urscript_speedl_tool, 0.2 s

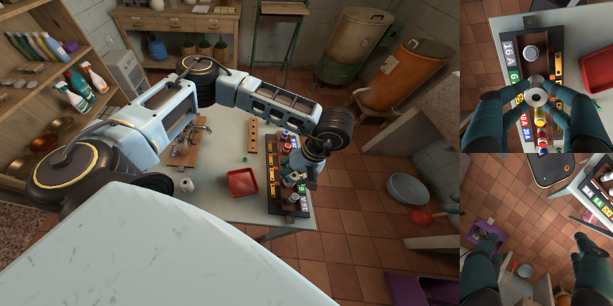R 454 288 21, 0 100 0, -54 0 84, 112, tips 19 -66 131, 19 66 131, -19 66 131, -19 -66 131. L 204 453 207, 0 100 0, -98 0 21, 18, tips 19 17 130, 19 -17 131, -19 -18 130, -19 17 130. Base. Head 35 57. Camera 542, 0 84 54, 100 0 0

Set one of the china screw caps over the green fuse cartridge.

speedl(in_tool([0.000, 0.000, 0.000, 0.00, 0.00, 0.00]), a=5) # right
rq_move(0) # right
set_thumb([0.000, 0.000, 0.000]) # right
set_index([0.000, 0.000, 0.000]) # right
set_middle([0.000, 0.000, 0.000]) # right
set_ring([0.000, 0.000, 0.000]) # right
speedl(in_tool([0.002, 0.000, 0.000, 0.00, 0.00, -1.60]), a=5) # left
rq_move(199) # left
set_thumb([0.001, 0.021, 0.002]) # left
set_index([0.000, -0.030, 0.004]) # left
set_middle([0.000, -0.028, 0.003]) # left
set_ring([0.000, 0.025, 0.003]) # left
set_base([0.000, 0.000, 0.00])
set_head([0.00, 0.00])
